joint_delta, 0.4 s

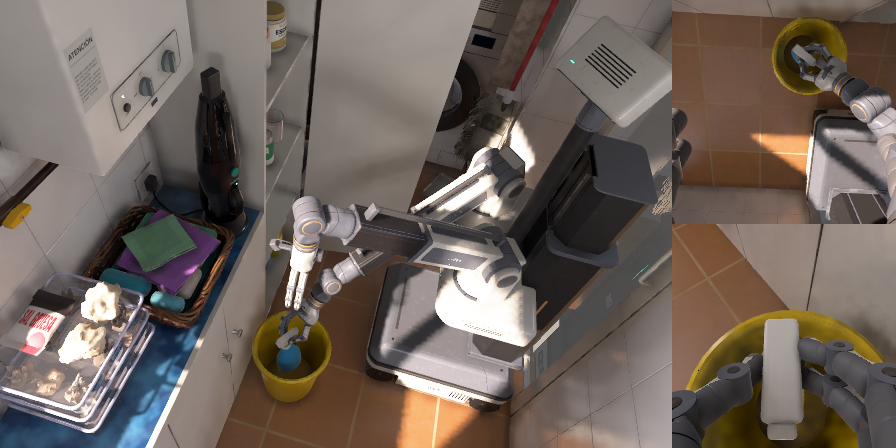R joints -42 64 221 21 -25 60, 568 350 415, 37 54 -75, 83 -56 0, 18, tips 0 -19 145, 12 16 146, -12 15 146. L joints 27 115 170 0 -115 63, 528 415 886, 0 0 -100, 0 -100 0, 126, tips 0 75 145, 12 -74 147, -12 -74 147. Torso joints 372. Camera 393 1071 1926, 7 -63 -77, -96 -25 11

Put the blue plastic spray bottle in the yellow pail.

R501501499500498499486t500525488i500482493m500482492 L500501500500499500500 T460
